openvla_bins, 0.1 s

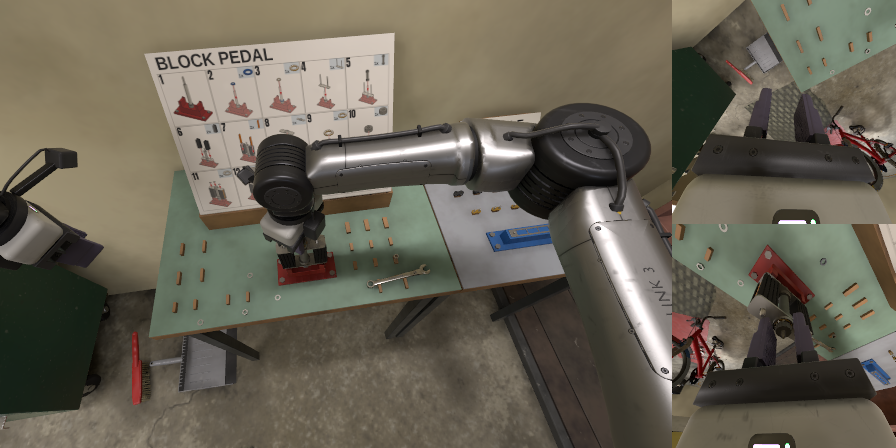R -65 24 520, 0 50 87, 48 -76 44, 24. L -387 35 445, 9 36 93, 85 46 -26, 31. Base. Head -8 60. Camera 606, 0 -50 -87

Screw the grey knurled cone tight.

128 128 128 128 106 90 66 128 128 128 128 128 128 83 128 128 128 128 128
